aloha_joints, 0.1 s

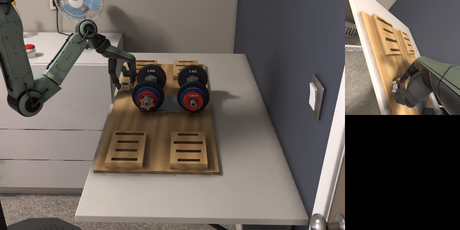R joints -14 -2 133 -26 -97 0, 497 10 46, -2 -34 -94, 100 -6 0, 21, tips 20 27 148, 21 81 150, 8 53 86, -14 48 76. Torso joints 667. Base. Camera -144 -1385 738, 46 75 -48, 85 -52 1
[-0.251, -0.034, 2.320, -0.461, -1.691, 0.001, 0.18, 0.020, 0.027, 0.148, 0.021, 0.081, 0.150, 0.008, 0.053, 0.086, -0.014, 0.048, 0.076, 0.667, 0.000, 0.000, 0.000]

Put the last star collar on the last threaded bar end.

[-0.234, 0.088, 2.309, -0.432, -1.798, -0.003, 0.05, 0.022, 0.055, 0.141, 0.025, 0.053, 0.141, 0.008, 0.053, 0.081, -0.014, 0.048, 0.074, 0.668, 0.000, 0.000, -0.001]
